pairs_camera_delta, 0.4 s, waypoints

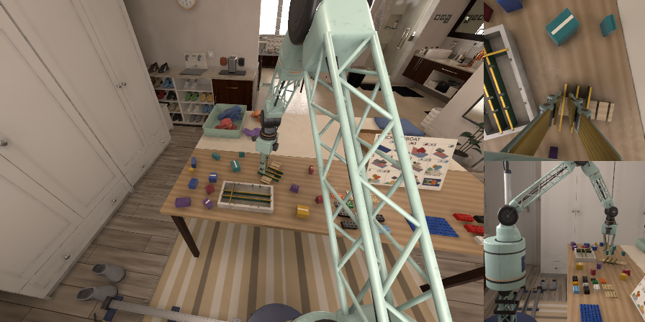R 134 47 1011, 0 74 67, 52 -57 63, 18. Base. Camera 783, 0 -74 -67

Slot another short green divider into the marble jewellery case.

position x=+0 y=+22 z=+19 | base forward=+0 left=+0 turn_left=+0.0
